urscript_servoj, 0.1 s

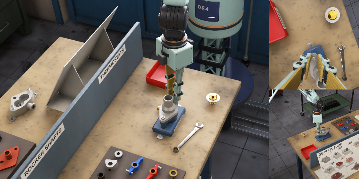R joints -8 44 103 -2 29 42, 820 112 99, 7 0 -100, 53 85 4, 20. Torso joints 165. Camera 1946 618 1296, -63 -38 -68, -44 89 -9
servoj([-0.1469, 0.7676, 1.8062, -0.0279, 0.4975, 0.7341])
rq_move(226)
set_torso([0.165])

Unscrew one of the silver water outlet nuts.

servoj([-0.1442, 0.7682, 1.8046, -0.0128, 0.5002, 1.0962])
